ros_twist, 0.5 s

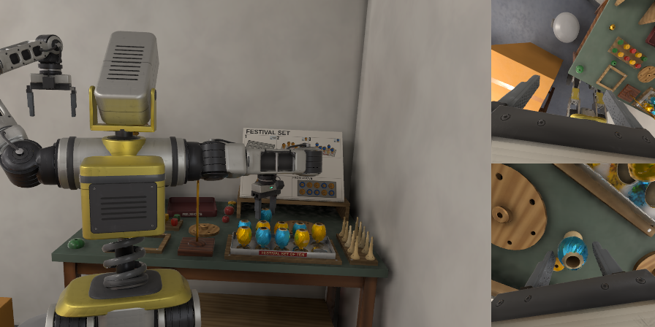R 381 -491 64, 0 0 -100, -47 88 0, 65. L 430 223 423, 0 0 -100, -2 -100 0, 110. Base. Camera -972 -19 547, 94 -27 -20, -27 -96 4

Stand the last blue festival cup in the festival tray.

right_twist: {linear: {x: 0.000, y: 0.000, z: -0.028}, angular: {x: 0.00, y: 0.00, z: 0.00}}
right_gripper: {position: 0.042}
left_twist: {linear: {x: 0.000, y: 0.000, z: 0.000}, angular: {x: 0.00, y: 0.00, z: 0.00}}
left_gripper: {position: 0.110}
cmd_vel: {linear: {x: 0.000, y: 0.000}, angular: {z: 0.000}}
